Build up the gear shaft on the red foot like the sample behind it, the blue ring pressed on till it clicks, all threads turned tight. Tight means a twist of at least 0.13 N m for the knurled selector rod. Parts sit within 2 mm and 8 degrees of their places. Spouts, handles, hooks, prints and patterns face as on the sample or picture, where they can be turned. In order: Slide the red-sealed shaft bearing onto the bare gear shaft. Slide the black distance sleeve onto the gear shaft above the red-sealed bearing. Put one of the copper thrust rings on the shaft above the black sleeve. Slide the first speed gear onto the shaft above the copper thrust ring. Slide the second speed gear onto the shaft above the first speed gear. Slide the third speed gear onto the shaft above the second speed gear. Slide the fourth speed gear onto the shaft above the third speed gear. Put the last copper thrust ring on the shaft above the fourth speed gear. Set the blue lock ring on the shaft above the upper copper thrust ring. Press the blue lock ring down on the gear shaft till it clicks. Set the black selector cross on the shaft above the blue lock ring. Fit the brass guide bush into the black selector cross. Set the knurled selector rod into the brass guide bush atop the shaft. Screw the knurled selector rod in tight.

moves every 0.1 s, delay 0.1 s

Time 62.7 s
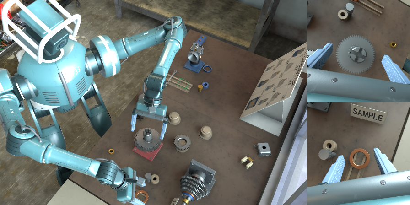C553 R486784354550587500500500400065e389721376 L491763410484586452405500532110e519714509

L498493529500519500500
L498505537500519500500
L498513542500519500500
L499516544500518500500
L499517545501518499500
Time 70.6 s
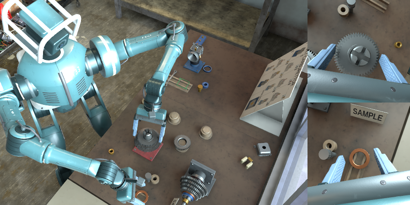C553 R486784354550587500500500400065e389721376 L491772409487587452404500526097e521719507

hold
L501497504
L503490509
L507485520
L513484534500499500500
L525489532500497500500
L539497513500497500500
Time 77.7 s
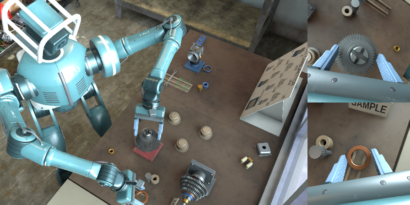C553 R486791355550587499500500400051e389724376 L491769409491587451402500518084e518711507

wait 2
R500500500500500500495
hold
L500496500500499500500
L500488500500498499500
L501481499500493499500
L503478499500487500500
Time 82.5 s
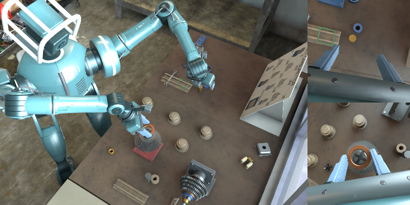C553 R491759410549587508516500401050e392696394 L552766479521589540589499454084e510706525

L507503522500481500500e496492500
L507503521500481500500e496489498
L508502521500481500500
L508504521500481500500
L508504522500481500500
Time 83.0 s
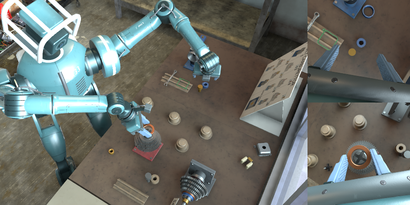C553 R491758410550586508516500401050e392695394 L556768491506590544599499488084e509705526

L507503521500481500500e498497499
L507503521499480500500e498494496
L508503520500480499500
L508503521500481499500
L507504521500481500500
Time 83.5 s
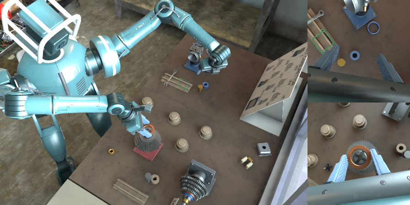C553 R491759410549587508516500401050e392696394 L560770502490590542597499525084e509705526

L506504521499481500500e502500497
L506505521500481500500e502499496
L505505521500481500500e502503499
L503508521499481500500e502506502
L501509520499481500500e501503500
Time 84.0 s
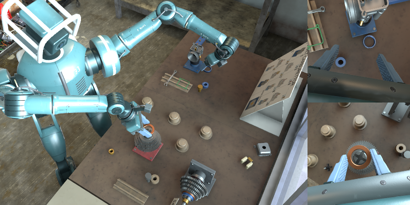C553 R491758410550586508516500401050e392695394 L564772514476590536582499557084e511706526

L499509519500481500500e501502500
L498510519500482500500
L499514519500485500500
L501518516500489500500
L503521511
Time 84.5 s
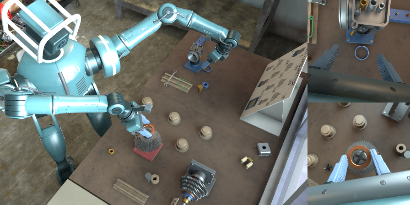C553 R491759410550586508516500401050e392695394 L563778525466591525559500581084e511710527

L503518506
L502509503
hold
hold
hold
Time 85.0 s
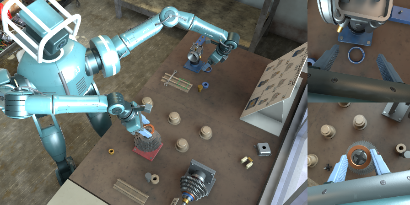C553 R491759410549587508516500401050e392695394 L564785528465591523555500583084e513714528

R499504500 L501506499500500500472
R499508500 L501512498
R499510499 L501516498
R500509500 L501515499
R500509500 L501513500
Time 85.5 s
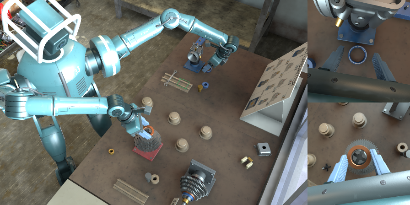C553 R491762410549587508516500401050e392696393 L565790527465591524555500583060e514716528

R500510500 L501509500
R500511500 L500505500
R500509500
R500506500
hold
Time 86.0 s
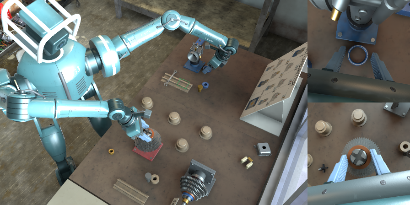C553 R491767410550586508516500401050e393698393 L565792527465591524555500583056e515718528

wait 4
R501500500
hold
hold
hold
R501500500500500500515 L500501500500500500460
L500500500500500500460
L500499500500500500460
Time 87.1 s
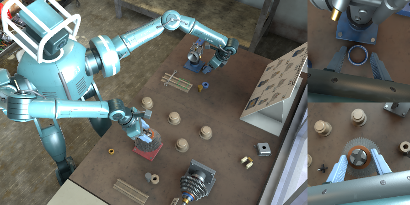C553 R491767410550586508516500401058e393698393 L565792527465591524555500583049e515718528

R500498500 L500499500500500500460
R499489500 L500499500500500500490
R497478499 L501498499500500500490
R486471492 L503489498500500500490
R473470483 L506480496500501500500
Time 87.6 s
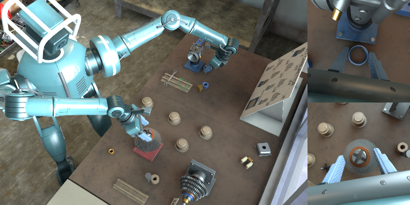C553 R490761409550587508516500401065e392696393 L565791527465591524555500583043e515718528

R462474475 L508475492500508499500
R456481472 L508477490500516500500
R454484470e452491484 L508478489500519500500
R454485470 L508478488500519500500
R454489471499500501500 L505479487500520500500
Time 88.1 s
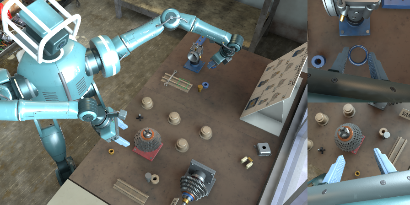C553 R469749396550586508516500401065e370690385 L570779522471591531572500569043e514714524

R457495473 L502481485500520500500
R470506481 L498485484500520500500
R485515490 L495488484500519500500
R495513496 L493491484500519500500
R499505499500500500500 L490493484500519500500
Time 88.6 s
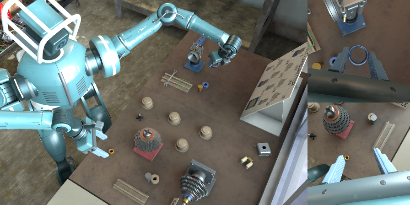C553 R453751386549587508516500401065e352692379 L569771514484591539592499539043e511706522

L487494482500520500500e490489508
L486495481499520501500
L486495480499519501500
L485495480500519500500
L484496479500519500500
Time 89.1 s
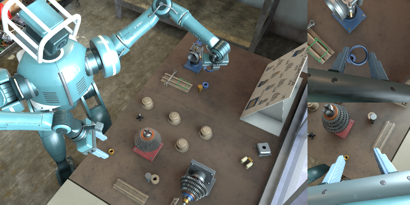C553 R453751386549587508516500401065e352692378 L562768504499591542600500503043e506699526

L484496479500519500500
R500500500 L485496479500520500500
L485495480500520500500
L485495479500519501500
L485496479500519501500
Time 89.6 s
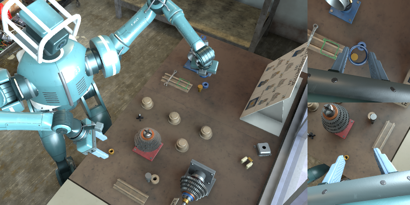C553 R453751386549587508516500401065e352692378 L554765493515590540594499467043e502695527

L485496479500519500500
L484496479500519500500
L484495479500520500500
L484496478499520501500
L485496478499519501500
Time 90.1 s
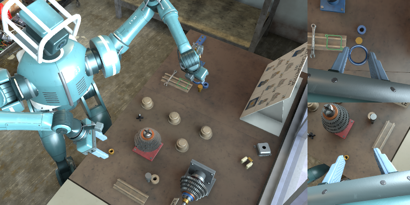C553 R453751386549587508516500401065e352692378 L546763481528590533576500435043e499692528

L485496478500519500500
L484496478500520500500
L483495478500520500500
L484495479500519500500
L484496478500519500500
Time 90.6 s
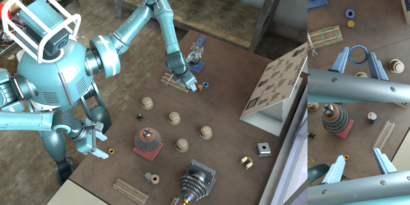C553 R453751386549587508516500401065e352692378 L537760469538590520548500412043e499692529

L484497478500520501500
L483496478500520501500
L483496478500519500500
L483496478500519500500
L483496477500520501500
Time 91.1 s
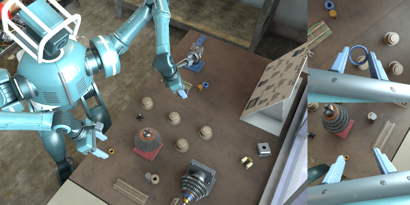C553 R453751386549587508516500401065e352692378 L528758457543590506514500401043e499692527

L483496477500520501500
L483496478499519500500
L482495478499519500500
L482495478500520500500
L482496477500520501500
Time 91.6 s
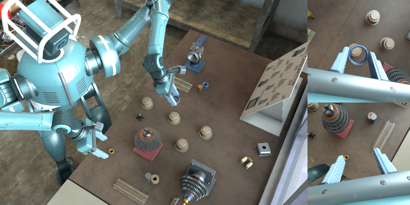C553 R453751386549587508516500401065e352692378 L519755445542590490477500403043e501692524

L482496477500520501500
L482496478500519500500
L482497478500519500500
L482498478500520500500
L483499478499520501500
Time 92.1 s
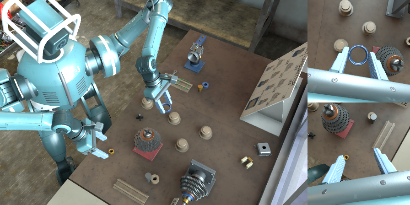C553 R453751386549587508516500401065e352692378 L509753433535591477444501417043e502690519

L483500478499520501500
L483502478500519500500
L482504477500519500500
L482505477500520500500
L483506478500520501500
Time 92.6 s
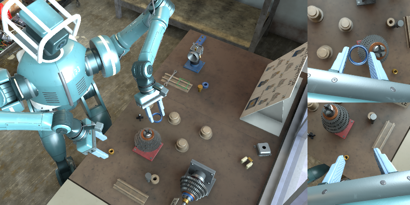C553 R453751386549587508516500401065e352692378 L500754421524591466418500443043e504690512

L483507478500520501500
L484508479499519500500
L487506483499515500500
L491504489500510500500
L495502494500505500500
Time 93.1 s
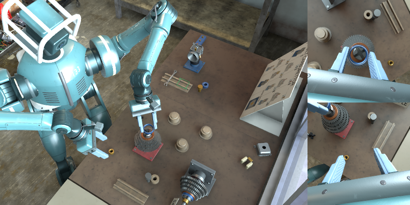C553 R453751386549587508516500401065e352692378 L492758410512591460404500472043e506690503

hold
hold
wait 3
L501500501
hold
L501500500500501500500
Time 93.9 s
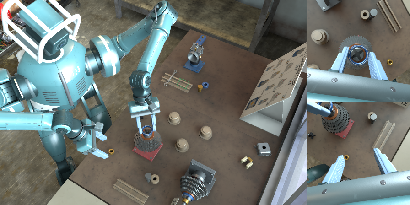C553 R453751386549587508516500401065e352692378 L492758409511591459403500475043e507691502

L500500500
hold
L500501500
L500503500
L500506500
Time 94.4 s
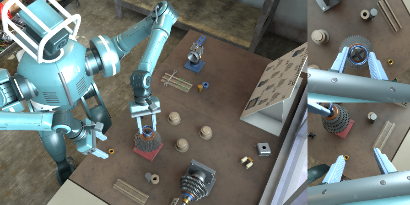C553 R453751386549587508516500401065e352692378 L492759409511591459403500475043e507691502

L500509500
L500511500
L500512500
L499512501e504505497
L500512501
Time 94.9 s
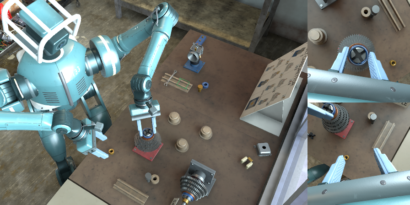C553 R453751386549587508516500401065e352692378 L492764410511591459403501475043e508691500

L500514501
L500519501
L500524501
L500523501
hold
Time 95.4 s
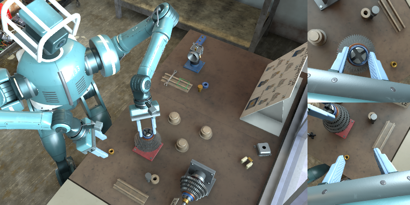C553 R453751386550586508516499401065e352692378 L492765409512589456403501475043e509693500

hold
hold
L500515501
L500508501
L500503501
L500500501
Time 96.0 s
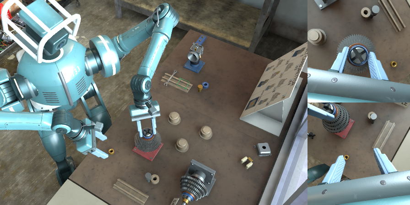C553 R453751386549587508516500401065e352692378 L492765409511590457403500475043e508693501

L500499500
L500499500
hold
hold
L500494500
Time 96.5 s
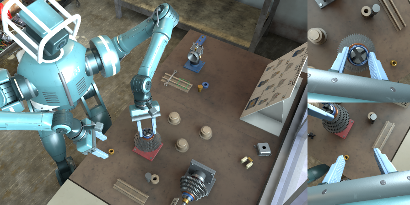C553 R453751386549587508516500401065e352692378 L492764410511591459403501475043e508692500

L500488500
L500485500
L499486500
L500492500
hold
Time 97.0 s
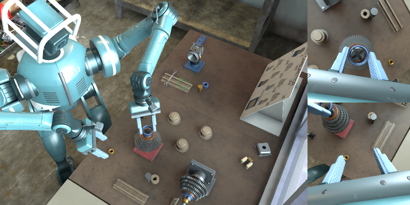C553 R453751386549587508516500401065e352692378 L492759410511591459403500475043e507691502

hold
L500500500
hold
L500503500
L500507499
L500510499
